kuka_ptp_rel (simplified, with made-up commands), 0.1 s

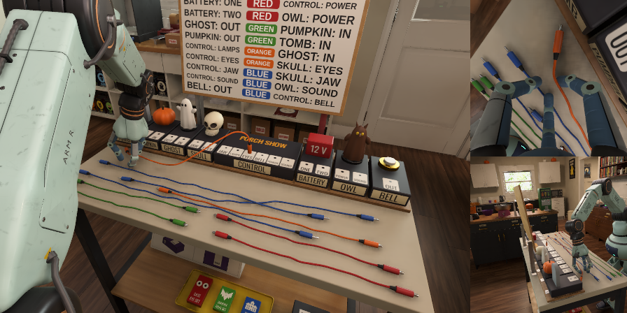R joints -26 39 79 15 53 83, 476 325 21, -12 25 -96, 38 -88 -28, 28, tips 0 -21 146, 19 11 146, -19 11 146. Torso joints 200. Base. Camera -41 -224 491, 77 30 -56, 36 -93 0

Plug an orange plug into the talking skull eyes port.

PTP_REL {A1 0.69, A2 -0.78, A3 0.85, A4 2.05, A5 -0.58, A6 0.08}
GRIP(5.6)
SET_thumb({thumb_x 0.0, thumb_y 3.8, thumb_z -1.6})
SET_index({index_x -5.0, index_y -2.9, index_z -2.5})
SET_middle({middle_x 4.8, middle_y -2.6, middle_z -2.6})
